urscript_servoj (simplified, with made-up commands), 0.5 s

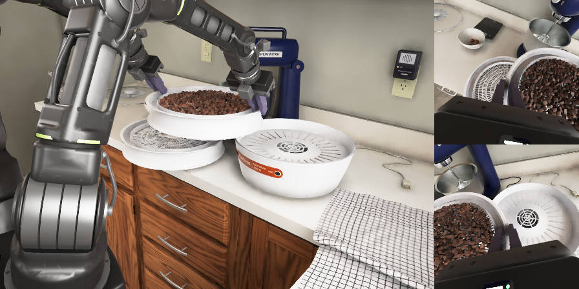R joints -54 34 -54 91 19 31 -16, 687 -103 219, 63 12 -77, 19 -98 -1, 13. L joints -73 25 -79 108 0 25 8, 619 244 220, 63 11 -76, 19 -98 1, 13. Torso joints 595. Camera -118 -630 508, 70 59 -39, 65 -76 3
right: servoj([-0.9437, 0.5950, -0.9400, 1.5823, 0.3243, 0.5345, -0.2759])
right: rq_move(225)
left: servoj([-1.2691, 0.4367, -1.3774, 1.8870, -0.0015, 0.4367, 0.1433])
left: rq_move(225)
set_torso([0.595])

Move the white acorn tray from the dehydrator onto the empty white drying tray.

right: servoj([-1.0091, 0.7918, -0.8887, 1.4123, 0.3534, 0.5778, -0.1407])
right: rq_move(234)
left: servoj([-1.1127, 0.2990, -1.4018, 1.8730, -0.0612, 0.4193, 0.0149])
left: rq_move(235)
set_torso([0.594])
